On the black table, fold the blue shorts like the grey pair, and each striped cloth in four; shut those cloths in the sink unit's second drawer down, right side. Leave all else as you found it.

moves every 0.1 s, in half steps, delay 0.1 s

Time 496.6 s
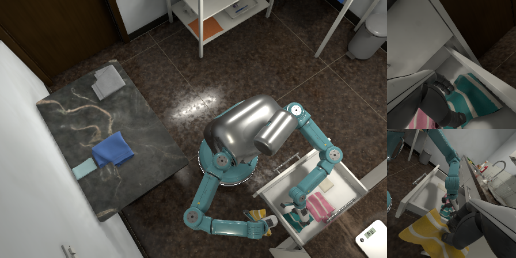C569 R581893276499600500596500529003t515529624i521546624m505547625e492865278 L637944286500600500442500581058t515489624i521417625m504417626e673883360

L495512509
L495510509
L493508508
L495508506
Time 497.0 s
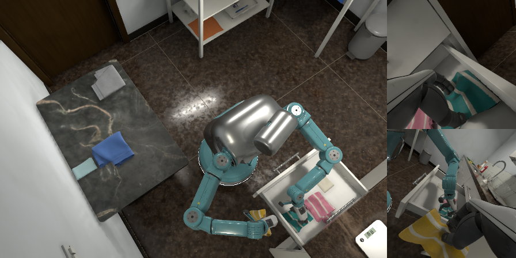C569 R581893276499600500596500529003t515529624i521546624m505547625e492865278 L636946288500600500442500581058t515489624i521417625m504417626e673884360

hold
hold
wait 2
L500502500
L500504500
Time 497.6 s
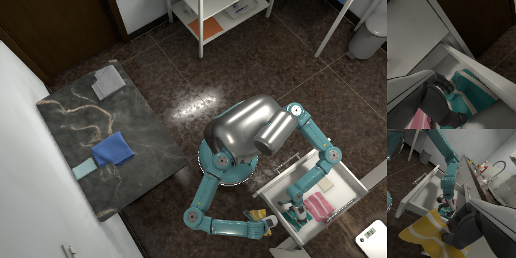C569 R581893276499600500596500529003t515529624i521546624m505547625e492865278 L635947289500600500442500581058t515489624i521417625m504417626e673885360

L500508500
L500508500
L500508500
L501508502
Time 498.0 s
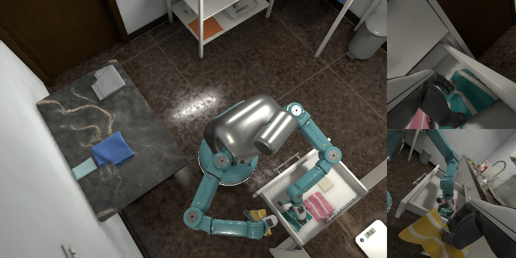C569 R581893276499600500596500529003t515529624i521546624m505547625e492865278 L635948289500600499442501582057t515489624i521417625m504417625e672885360

Lm500499500
hold
Li500499501
Lm500498501
hold
Lt500505500i499494500m500493501
L501508502t500507500i499491499m500490500
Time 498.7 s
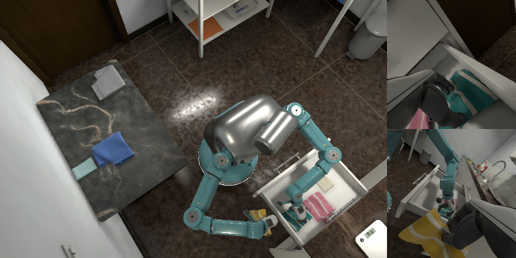C569 R581893276499600500596500529003t515529624i521546624m505547625e492865278 L635948289500600499442501582058t515489624i521417626m504417625e672885360

Lt500507500i500490499m500489500
Li500493499m500491500
Li500496500
hold
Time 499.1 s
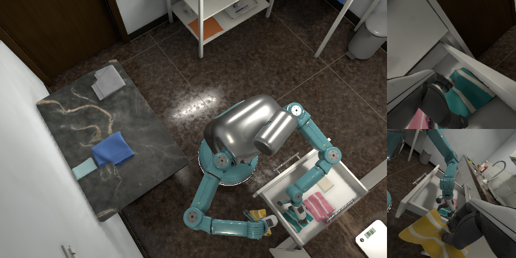C569 R581893276499600500596500529003t515529624i521546624m505547625e492865278 L635948289500600499442501582074t515496624i521406625m504408625e672886360

L502506499i500500501m500497501
L505506496i500502500m500498501
L506506495i500503500m500499501
L506508495t500495500i500501500m500500501
L506506495t500490501i500504501m500502501
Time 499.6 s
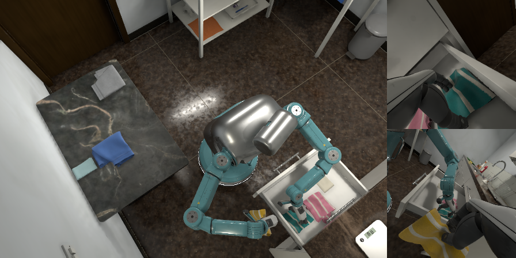C569 R581893276500600500596500529003t515529624i521546624m505547625e492865278 L636948288500600499442501582075t515497624i521407625m504408625e672886360

L508506494t501490500i500505501m500503500
L508506494t500494500
L508506494m500501500
L508508494i500501500m500501501
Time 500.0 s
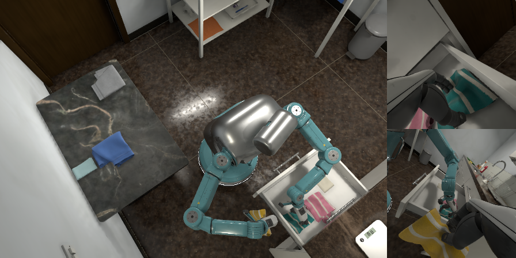C569 R581893276499600500596500529003t515529624i521546624m505547625e492865278 L637948287501600499442501582061t515488624i521411626m504412625e672886360

L508506494
L508506497
L508508497i500500499
L508506497m500499500
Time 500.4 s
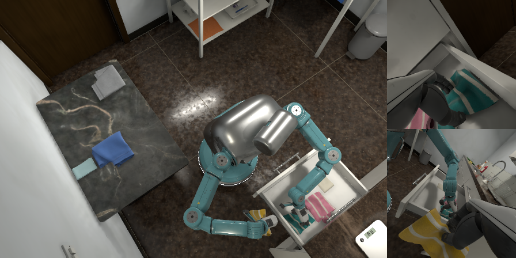C569 R581893276499600500596500529003t515529624i521546624m505547625e492865278 L638948286500600499442501582059t515487624i521413626m504415625e672885360

Lm500499500
L502506499i500501500m500500501
hold
Lt500499500
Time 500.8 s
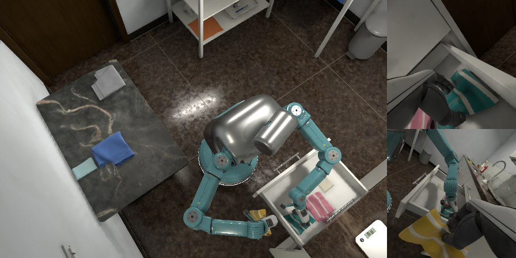C569 R581893276499600500596500529003t515529624i521546624m505547625e492865278 L639948285500600499442501581057t515487624i521414625m504416625e672885360

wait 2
L500486500t500496500i500503500m500501500
L501470502504500502500t500492499i500505500m500502500
L504458502501502502500t501490499i500506500m500504499
L506454505500506500500t500505500i500501500m500501500
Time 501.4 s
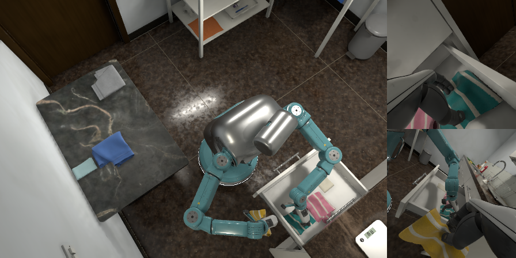C569 R581893276499600500596500529003t515529624i521546624m505547625e492865278 L639945285500600500442500582052t515484624i521417625m504417625e673884360

L517448515496512498500
L520456520496514498500
L513476510e521480517
Lt500501500
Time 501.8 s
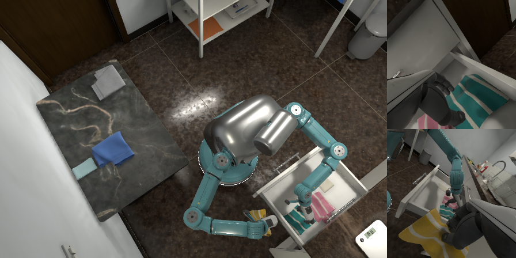C569 R581893276500600500596500529003t515529624i521546624m505547625e492865278 L642935288501600498448502585054t515487624i521418625m504418625e678879364

hold
L500502500500500500500
hold
L500500500
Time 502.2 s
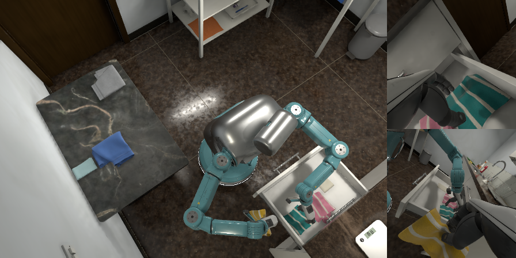C569 R581893276499600500596500529003t515529624i521546624m505547625e492865278 L642934288501600498449502586055t515488624i521418625m504418625e679878364

hold
hold
hold
hold
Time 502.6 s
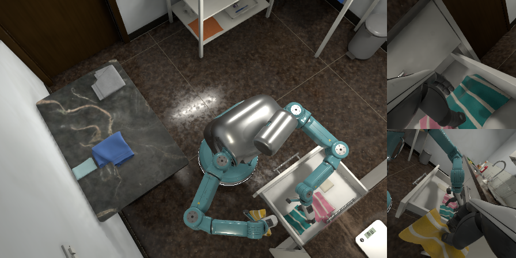C569 R581893276499600500596500529003t515529624i521546624m505547625e492865278 L642934288501600498449502586055t515488624i521418625m504418625e679878364

hold
R501500502 L501500502t500499500i500501500
R509502508500498500500 L505494506496506498500t500494500i500506500m500506500
R515506516500496497500 L510486513492512496500t500488500i500512500m500512500
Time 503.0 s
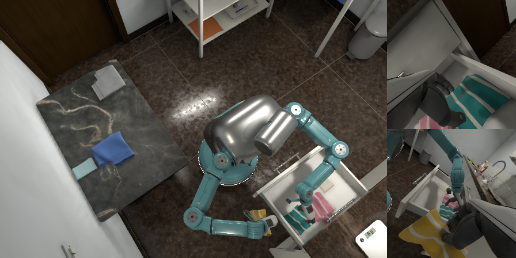C569 R581893276499600500596500529003t515529624i521546624m505547625e492865278 L643934288501600498449502586055t515488624i521418625m504418625e679878364

R519508521500496497500 L514482517489516496500i500511500m500512500
R519508521502496499500 L512482519489516496500t500496500i500502500m500500499
R522508521502494499500 L514482517488516497500t500501500i500501500m500501500
R523508523500494497500 L515480519488518497500t500501500
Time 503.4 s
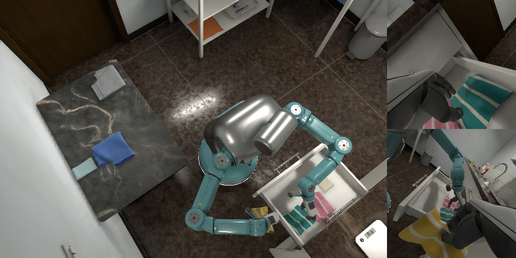C569 R585895280501600501595499532003t515529624i521546624m505547625e494866277 L645931291503599490458510590034t515478624i521429625m504429625e684876371

R524508524500494497500 L516480521486520495500t500497499i500504499m500504500
R525508526500494497500 L516480521485522494500t500498500i500502500m500501500
R525510526502494496500 L516482521485522494500
R527510528502494496500 L514484522484524495500t500496500i500502500m500501500
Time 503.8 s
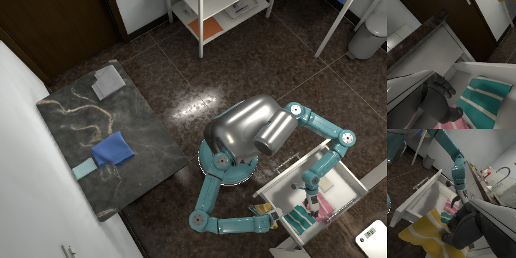C569 R590897285503600501593497536003t515529624i521546624m505547625e498867275 L648926295505598479473521594032t515477624i521430625m504429625e691875381

R528510526500494497500 L514488522483526498500t500501500i500499500m499500500
R529512528500492497500 L514490522481526502500t500496500i500502500m500502500e520500565
R529512528502492496500 L513492520480528503500t500500501i501500500m500501500e518500569
R529510528502494496500 L513492520479528506500t500497500i500502500e516502569
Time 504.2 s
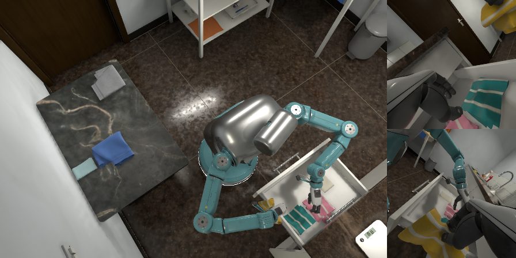C569 R596899291505600502591495541003t515529624i521546624m505547625e504868273 L652923299501594466491534594031t515476624i521430625m504430625e696875394

R529510528500494497500 L514494522478528507500t500501500i500499500
R529512528500494497500e528502493 L514494522478530507500
R527512528503494498500 L515494519478530507500i500499500
R525510526503494498500 L514494517478528507500
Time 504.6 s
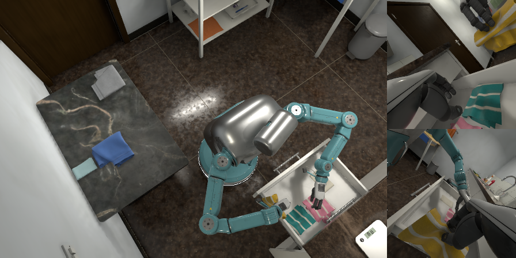C569 R603901297507600503589492545003t515529624i521546624m505547625e510870272 L654921303488587452509549587029t515475624i521431625m504430625e698877408

R526510523500496497500 L511496517481528508500
R526510523500496497500 L509496515481528508500
R522510521502494496500 L508498514481526508500
R520508520503494498500 L510500513482524506500
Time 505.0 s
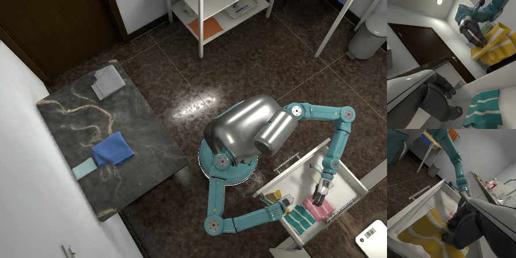C569 R609904303509600505587490549003t515529624i521546624m505547625e516871271 L656919306473578443523562575030t515476624i521431625m504430625e698880416

R519508518502496499500 L509498511482524506500
R518508516500496497500 L506498511484522505500
R515506513500496497500 L503500508485520504500
R514504512502496499500 L502500506485518504500
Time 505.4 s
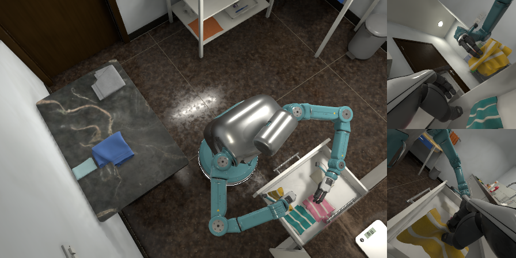C569 R613905307510599506585488552003t515529624i521546624m505547625e521873271 L658919309460569439532573561030t515476624i521431625m504430625e697883418

R513506510502496499500 L502500506486516505500
R510506510 L501500504488516504500
R510504510500496497500 L502502503490516503500
R509504508 L502502503490514503500
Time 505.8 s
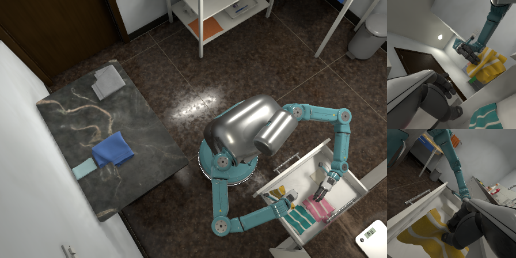C569 R616907309511599507583487554003t515529624i521546624m505547625e524874271 L658919310450561439537579549030t515476624i521431625m504430625e696886416

R506502505 L501500502494508502500
L500500500
hold
hold
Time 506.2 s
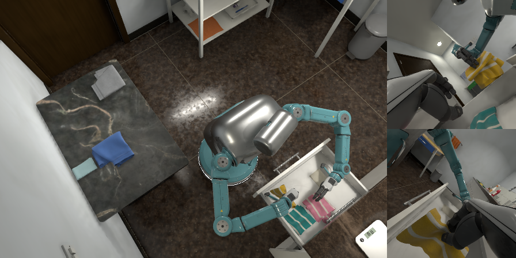C569 R617907310512599508582486555003t515529624i521546624m505547625e526875271 L658919310445557439539582542030t515476624i521431625m504430625e696888414

hold
hold
hold
hold
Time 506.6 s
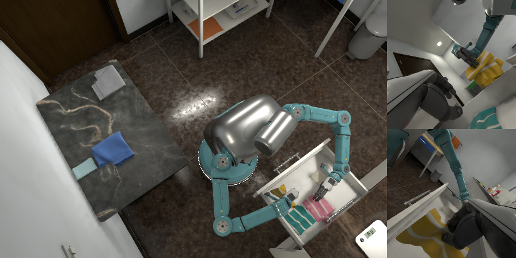C569 R617907310512599508582486555003t515529624i521546624m505547625e525875271 L658919310445557439539582542030t515476624i521431625m504430625e696888414

hold
hold
hold
hold
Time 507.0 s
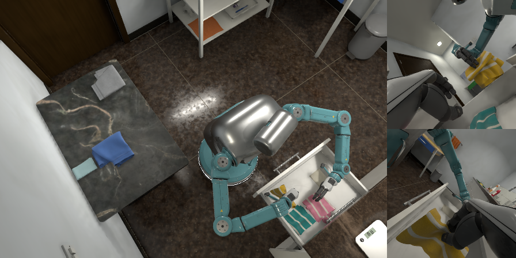C569 R617907310512599508582486555003t515529624i521546624m505547625e525875271 L658919310445557439539582542030t515476624i521431625m504430625e696888414

hold
hold
R501510502496498505500 L511498507502502499500
R502522503495498509500e517492499 L521496514505506496500
R505530506491498512500 L533496520505508494500
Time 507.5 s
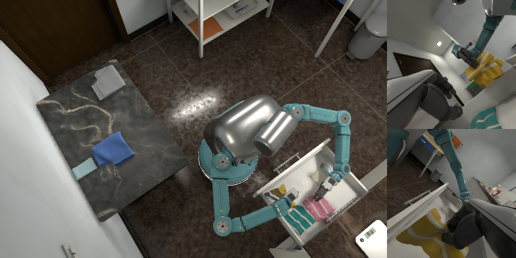C569 R617908310510599507582488555003t515529624i521546624m505547625e526875271 L659918311445558440539582543030t515476624i521431625m504430625e696887414

R505534506490498513500 L537494522507508492500
R506540508489498516500 L542492525509508493500
R506544508489498516500 L544492527509510493500
R507542509489498516500 L542494525508510491500
